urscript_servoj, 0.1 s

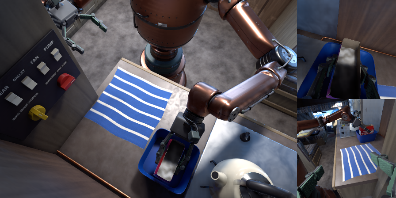R joints 39 43 -2 106 -73 84 -46, 504 -100 200, 5 91 -41, 99 -1 10, 138. L joints 53 71 -31 93 -123 60 32, 765 373 99, 76 0 -65, 1 -100 0, 62. Torso joints 337. Camera 847 337 758, -36 -20 -91, -49 87 0
servoj([0.6843, 0.7500, -0.0285, 1.8510, -1.2820, 1.4617, -0.8110]) # right
rq_move(0) # right
servoj([0.9223, 1.2323, -0.5429, 1.6161, -2.1518, 1.0554, 0.5660]) # left
rq_move(140) # left
set_torso([0.337])

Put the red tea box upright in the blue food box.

servoj([0.8684, 1.2105, -0.5581, 1.6172, -2.2012, 0.9998, 0.5878]) # left
rq_move(155) # left
